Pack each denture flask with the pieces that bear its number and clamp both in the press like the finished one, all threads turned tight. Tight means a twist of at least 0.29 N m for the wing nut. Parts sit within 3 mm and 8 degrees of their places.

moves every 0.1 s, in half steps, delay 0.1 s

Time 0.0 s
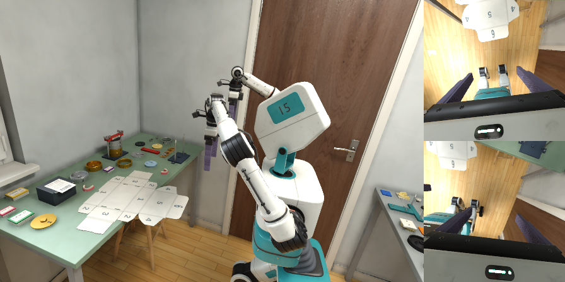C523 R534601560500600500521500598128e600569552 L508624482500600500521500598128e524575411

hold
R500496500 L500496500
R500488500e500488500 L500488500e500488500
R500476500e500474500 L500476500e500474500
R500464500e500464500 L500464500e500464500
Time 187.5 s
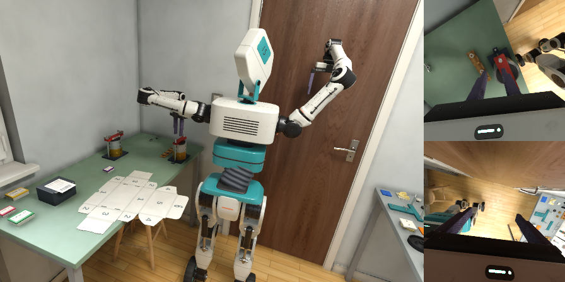C523 R661558589500600500596500473128e649526524 L450656642501600499566499425042e415580576

L447560515502560502500
L456572501500560502500
L461576490502560502500
L468576485502558500500
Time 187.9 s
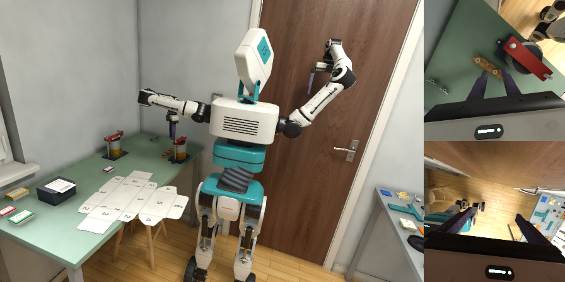C523 R661558589500600500596500473128e649526524 L441669644500600499531499405042e415580577

L474572483502554500500
L482560486502546502500
L487542489500534502500
L493522493500516500500
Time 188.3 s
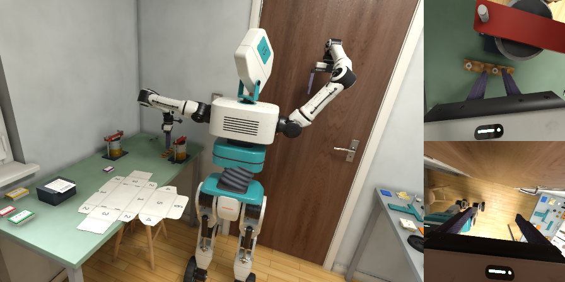C523 R661558589500600500596500473128e649526524 L435684641500600500494500400042e415581578

hold
L500498500500500500500
hold
hold
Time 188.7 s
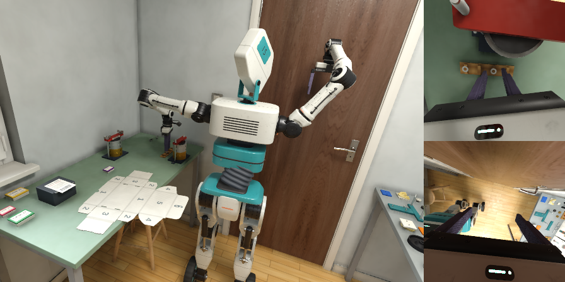C523 R661558589500600500596500473128e649526524 L435685640500600500490500401042e415581578

L500500500
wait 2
L498508502500500500486
L496516504
L498520504
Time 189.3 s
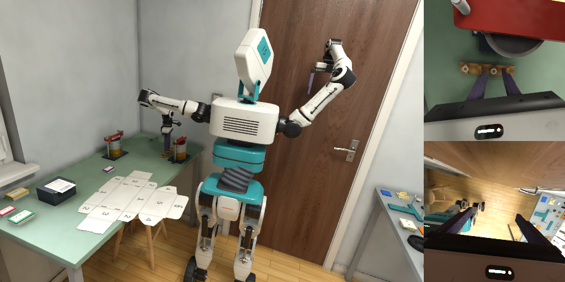C523 R661558589500600500596500473128e649526524 L435687640500600500490500401042e415582579

L498520502
L500520500
L500518500
L500510500
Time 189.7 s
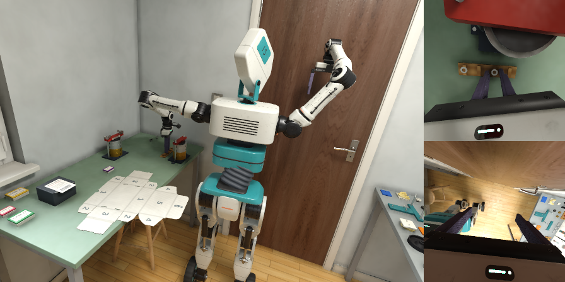C523 R661558589500600500596500473128e649526524 L434691641500600500490500401028e415584580

hold
hold
hold
L500500500500500500487
hold
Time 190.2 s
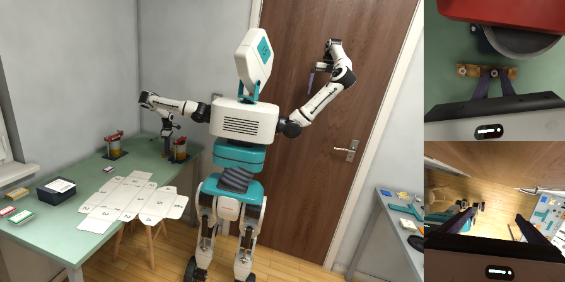C523 R661558589500600500596500473128e649526524 L434692641500600500490500401028e415584580

hold
hold
L500490500500496500500
L500470500500490500495
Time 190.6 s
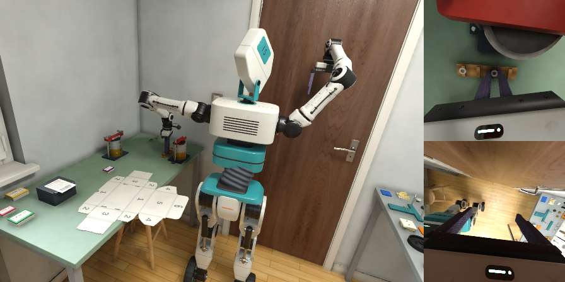C523 R661558589500600500596500473128e649526524 L434690641500600500492500400019e415583580

L504446502500476500500
L510428501500456500500
L518420502500444500500e498486476
L528418503500440500500
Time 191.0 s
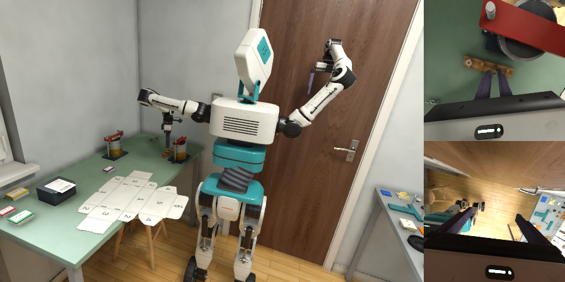C523 R661558589500600500596500473128e649526524 L437674641500600501526501403019e415579575

L535422504498440500500
L543426506498440500500
L553430509498440498500
L559434510500440498500
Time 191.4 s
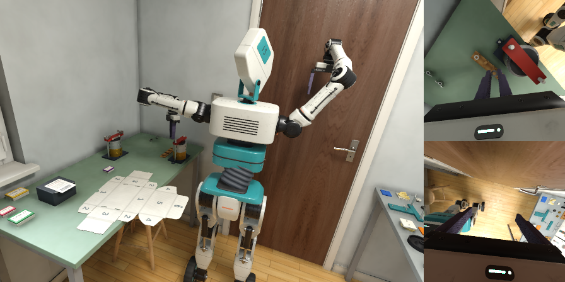C523 R661558589500600500596500473128e649526524 L446659642500600500562500421019e415579575

L563442510500440500500
L569454509498442500500
L563476510498450498500
L547502507500460498500
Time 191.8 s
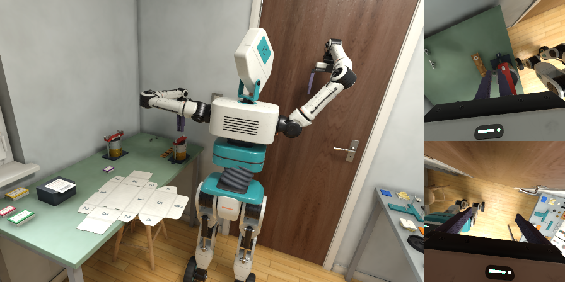C523 R661558589500600500596500473128e649526524 L460649645500600500589500454019e416586584

L528514503500474500500
hold
hold
hold
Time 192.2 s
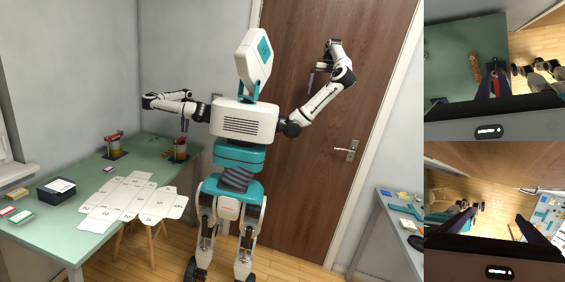C523 R661558589500600500596500473128e649526524 L464651645500600500593500464019e417588587

hold
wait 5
L499504490
L500506480
L500508478
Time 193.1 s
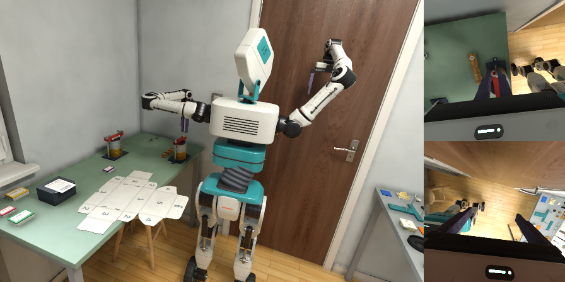C523 R661558589500600500596500473128e649526524 L464652644500600500593500464019e416587585

L500508482
L499508490
L500508498
L498510500
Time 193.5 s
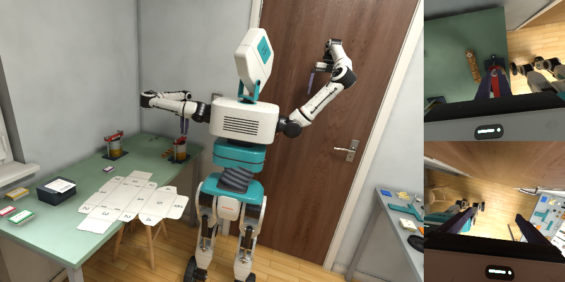C523 R661558589500600500596500473128e649526524 L464654640500600500593500464019e416585583

L500514500
L500516500
L500516500
L500514500
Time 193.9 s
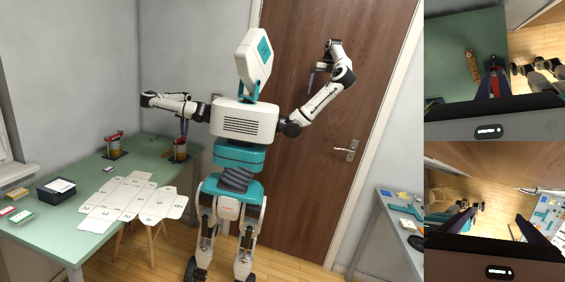C523 R661558589500600500596500473128e649526524 L464657640500600499593500464019e416585583

L500514500
hold
L500502500
hold
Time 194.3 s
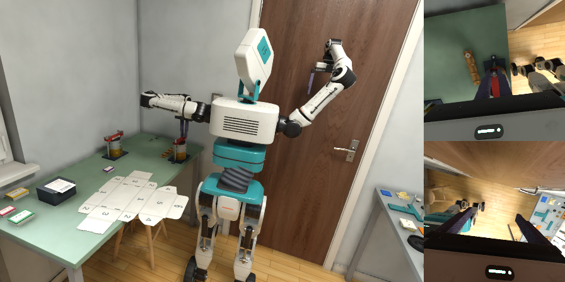C523 R661558589500600500596500473128e649526524 L464659640500600500593500464019e416585583

hold
L500500500500500500510
hold
hold
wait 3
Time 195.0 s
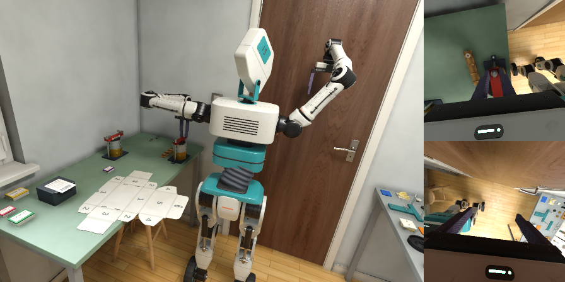C523 R661558589500600500596500473128e649526524 L464659640500600500593500464029e416585583

L500486500
L500462500500504500500
L493452509500518500500
L478460522500540500500
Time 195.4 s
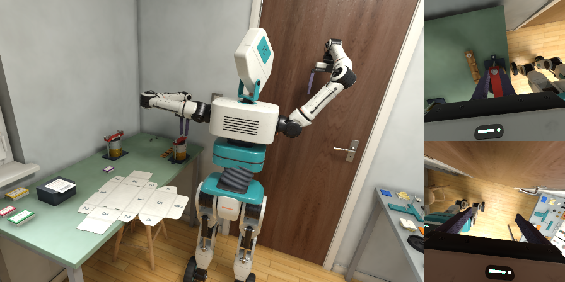C523 R661558589500600500596500473128e649526524 L463652641500600500591500458029e416585583

L467488534500556500500
L462522538500562498500
L462544538500562500500
L463554536500562502500
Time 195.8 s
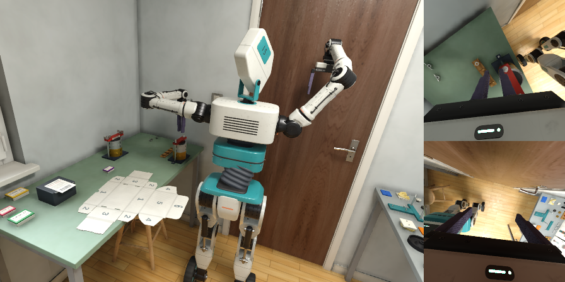C523 R661558589500600500596500473128e649526524 L455655649500600499564499423029e416587585

L467558534502562500500
L471560529502562500500
L471560529502562500500
L475564527502562500500
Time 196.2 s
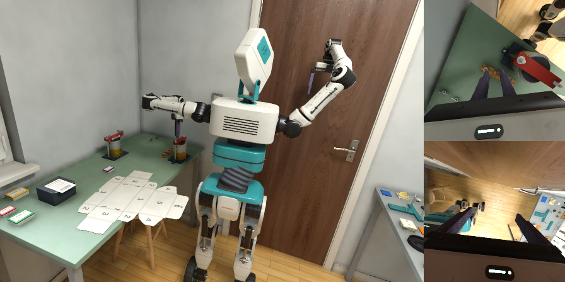C523 R661558589500600500596500473128e649526524 L448668656501600499522499402029e417591588

L474564525502562502500
L478566522502562502500
L482560518502554500500
L487548513500544500500
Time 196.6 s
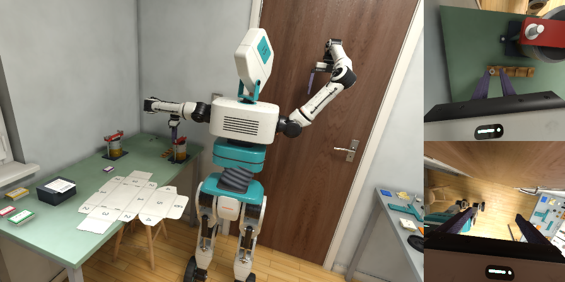C523 R661558589500600500596500473128e649526524 L443682661500600500478500403029e419596592

L493532509500530500500
L496514504
hold
L500498500502500502500
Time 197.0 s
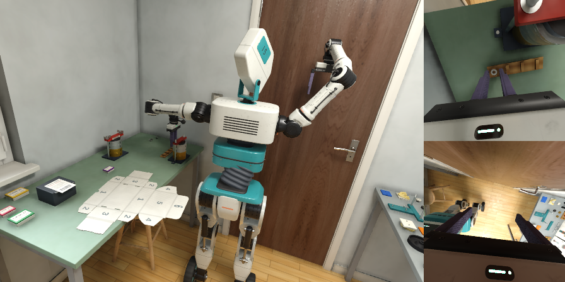C523 R661558589500600500596500473128e649526524 L442687662500600500465500406029e420598593

hold
L500500500500500500500
hold
hold
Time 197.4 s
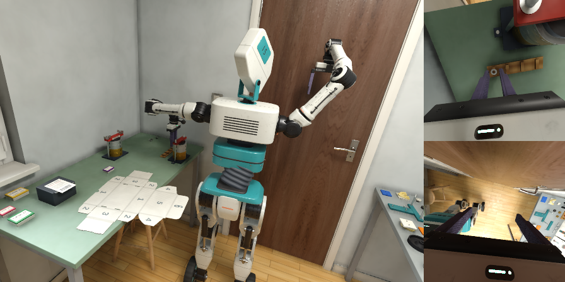C523 R661558589500600500596500473128e649526524 L442687662500600500465500407029e419598593

L498512502
L496522504
L496524504
L498520502
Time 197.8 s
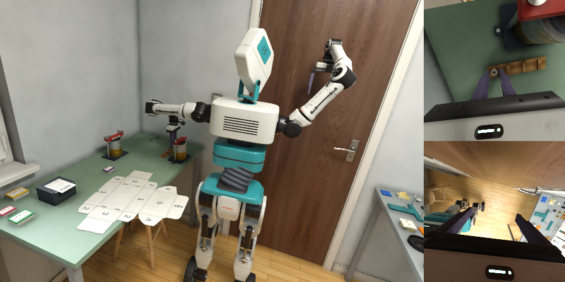C523 R661558589500600500596500473128e649526524 L442691662500600500465500406029e420600594

L500512500
hold
hold
L500500500500500500486
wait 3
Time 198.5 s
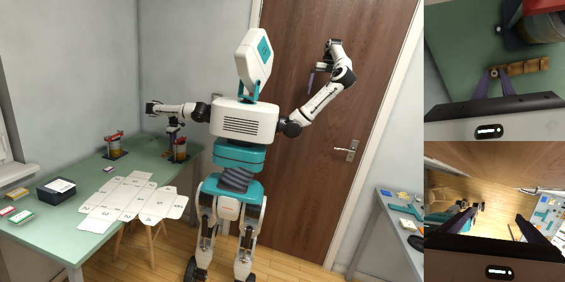C523 R661558589500600500596500473128e649526524 L442692662500600500465500406029e420600594

hold
hold
L500496500
L500480500500494500494
L500458500500486500500
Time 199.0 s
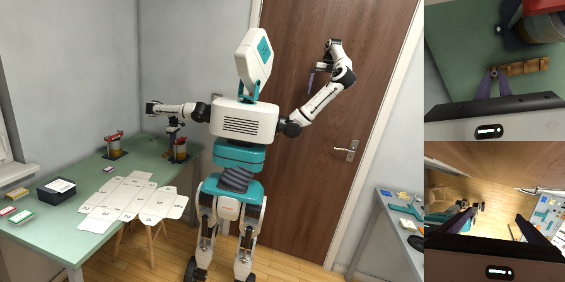C523 R661558589500600500596500473128e649526524 L442691662500600500465500406019e420600594

L507432493500474500500
L517416486500462500500
L526410479498454500500
L536410474498450498500
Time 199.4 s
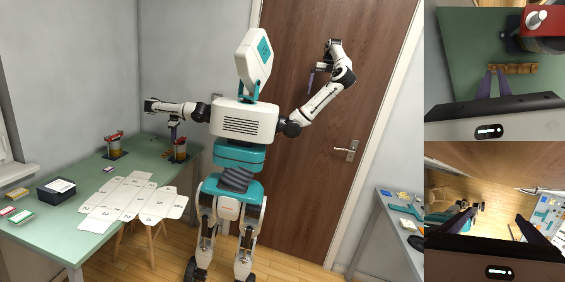C523 R661558589500600500596500473128e649526524 L444675660500600501488501401019e418593591

L545412467498450498500
L552418462498450500500
L560426458498450500500
L564434453498450498500
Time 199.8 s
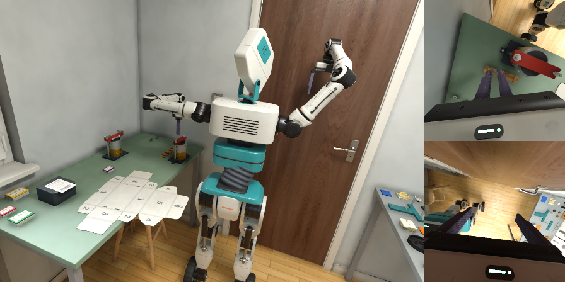C523 R661558589500600500596500473128e649526524 L455656653500600500526500403019e417589588

L563448451498452498500
L564464453498456498500
L553488464500466498500
L536510476500476500500
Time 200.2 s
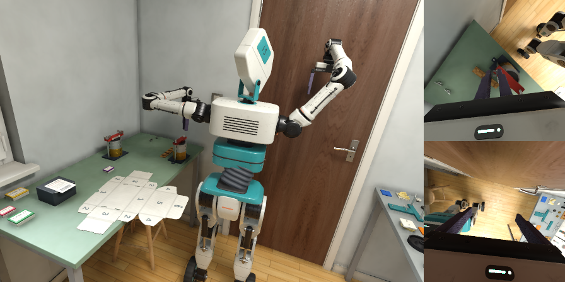C523 R661558589500600500596500473128e649526524 L468646643500600500557500418019e417589588

L519512488498488498500
L506506497498496498500
hold
L500500500
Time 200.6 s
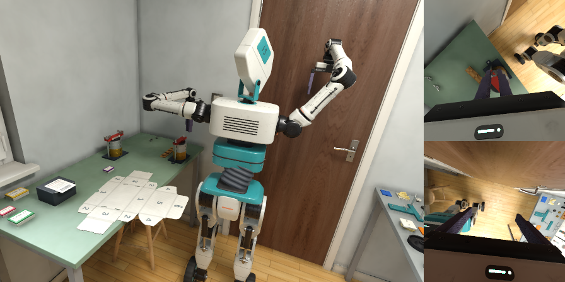C523 R661558589500600500596500473128e649526524 L471648641500600500563499423019e418590589

B501500499
B510500492
B524500480
B534499471
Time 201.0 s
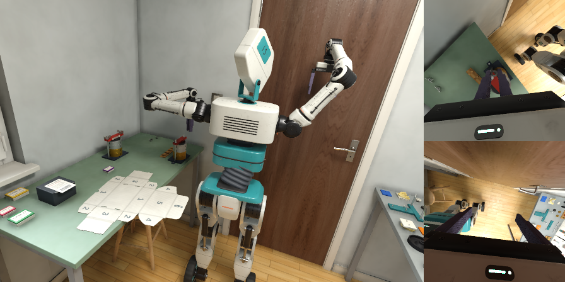C523 R663558589500600501596500470128e650526525 L475648646501600500561500421019e420590597

R505504508 B535499471
L502500502 B524499480
L500498496 B508500494
R495496492 B494500508
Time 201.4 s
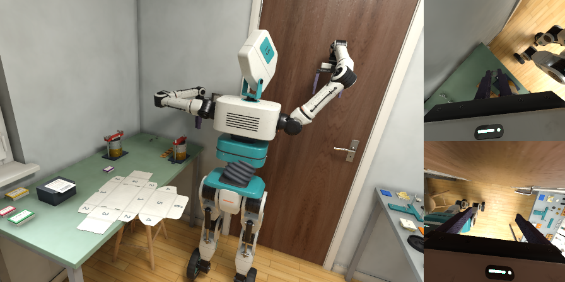C523 R670559594500600500594500465128e653526529 L486648662500600499556499417019e428591615

L496498496 B485500520
B479499531
R498500502 L498500498 B473499542
B467499551
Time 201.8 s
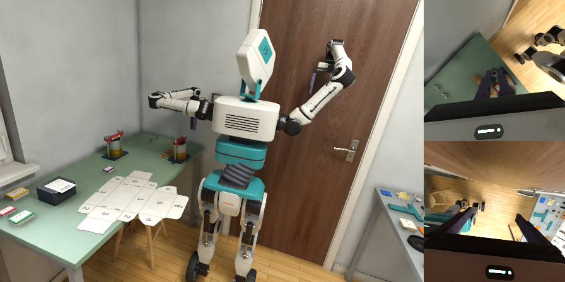C523 R663559596500600500596500473128e651526530 L474648647500600499563499423019e420590595

B461498559
B457497566
L500498498 B454497571
B452497575
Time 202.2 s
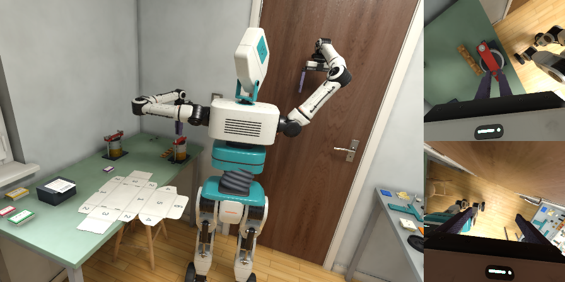C523 R646558599500600500600500493128e648526533 L451648612501600500577499437019e408590550

R500500500 B451496577
B451496577
B451496576
B453497572
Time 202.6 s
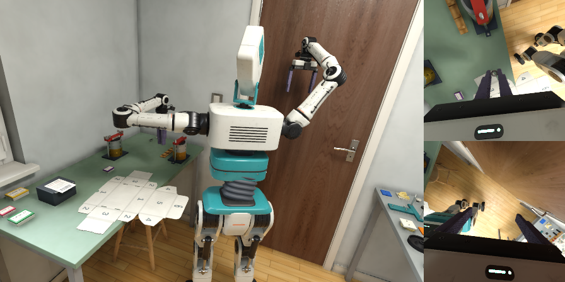C523 R627558599500600500599500516128e644526535 L434648565501600500590499457019e407589495

B457497567
B461498561
B466498553
B472499544
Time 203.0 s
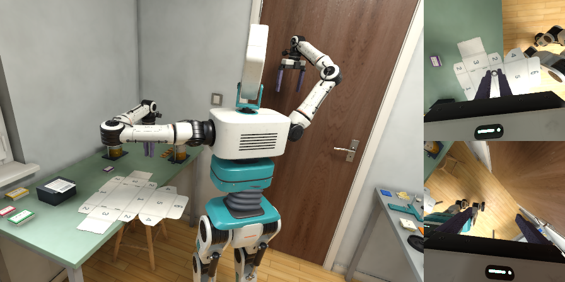C523 R611558596500600500594500535128e641526536 L428648526501600500597499474019e415589452

B479499534
R500502502 L500502504 B486500523
B493500511
R502500502 L500500504 B503500496
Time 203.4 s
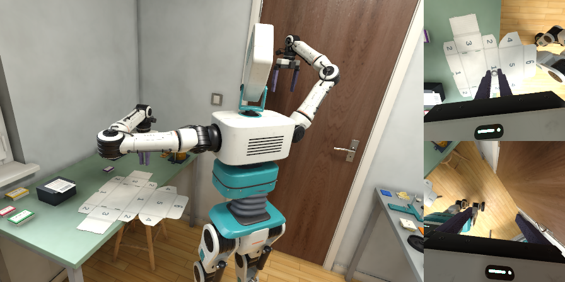C523 R606558593500600500591500542128e639526536 L428648510501600500598499482019e421590436

R502500502 B518500478
B533499461
R499504508 B543498451
L501502506 B544498450
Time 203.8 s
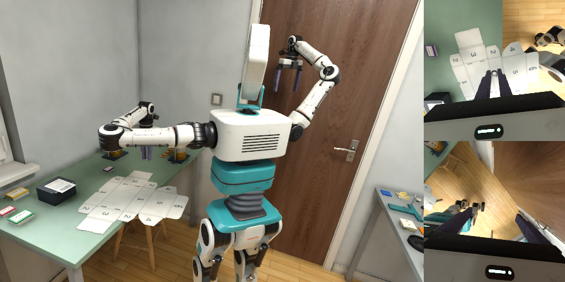C523 R613558599500600500595500532128e641526538 L428648535501600500596499472019e412590462

B536499458
B522499474
hold
R499496494 L499498494
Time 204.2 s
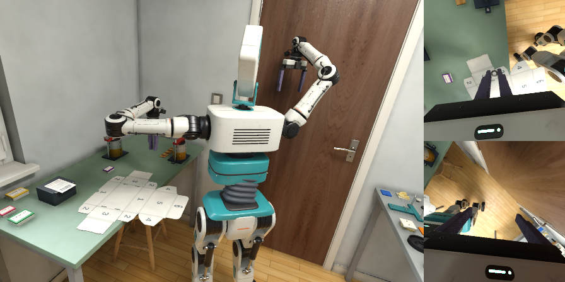C523 R619559604500600500597500524128e641526541 L429648556501600499593499464019e407591485

hold
hold
hold
L500500500
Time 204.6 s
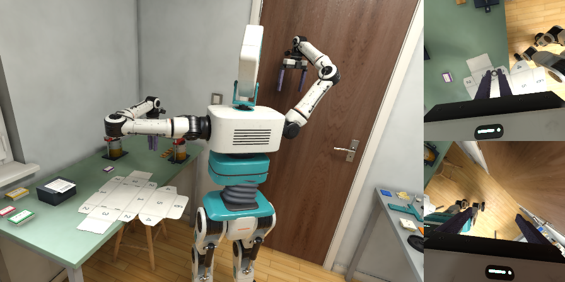C523 R619558603500600500597500524128e641526541 L429648555501600500593499464019e407590483

hold
hold
hold
hold
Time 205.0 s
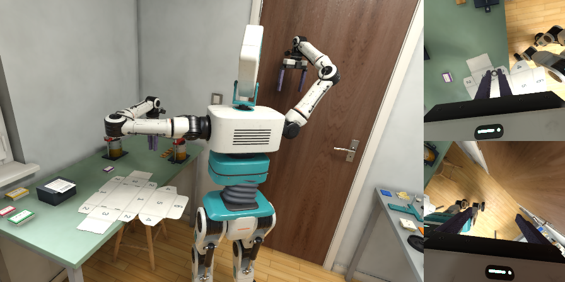C523 R619558603500600500597500524128e641526541 L429648555501600500593499464019e407590483

hold
hold
L508498517
L516494537
L522494556
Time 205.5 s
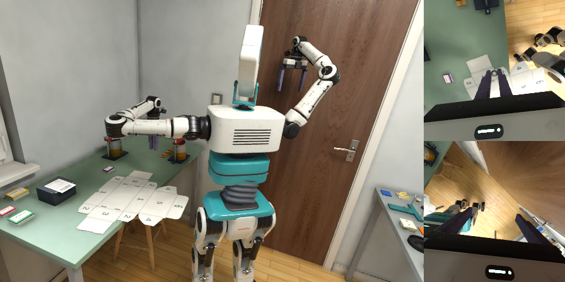C523 R619558603500600500597500524128e641526541 L431647558501600500593499464019e407594489

L529498571
L534502581e511548605
L537504587e514520601
L537506589e518496595
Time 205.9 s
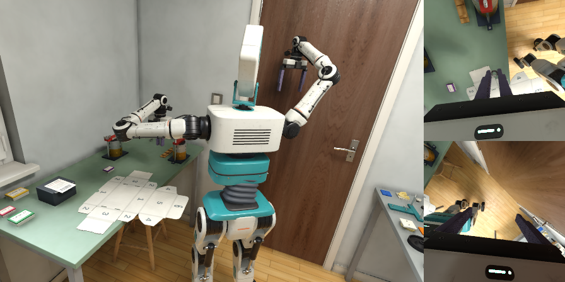C523 R619558603500600500597500524128e641526541 L438647576501600499593499464019e409604511

L537510589e521488586
L537512589e524484580
L535514587e530496575
L534512581e534492573
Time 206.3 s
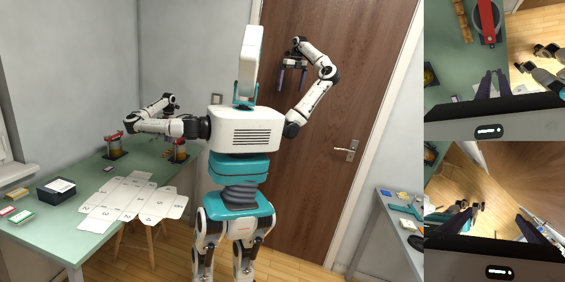C523 R619558603500600500597500524128e641526541 L446650595500600499593499464019e414602530

L532510573e533488563
L524506558
L516504539
L506502519
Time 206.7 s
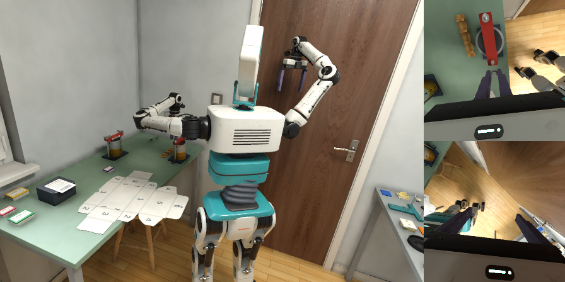C523 R619558603500600500597500524128e641526541 L452651608501600500593499464019e421601541

L501500506
hold
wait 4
L500500498
hold
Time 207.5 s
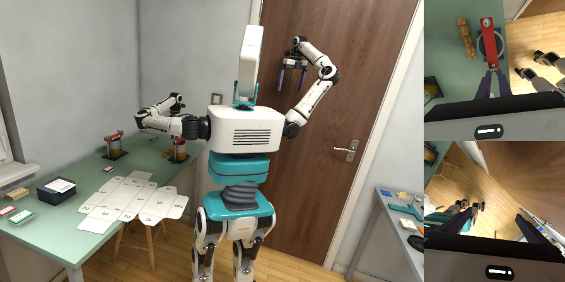C523 R619558603500600500597500524128e641526541 L451651609501600500593499464019e421601542

hold
hold
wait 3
L505504510
L508508517
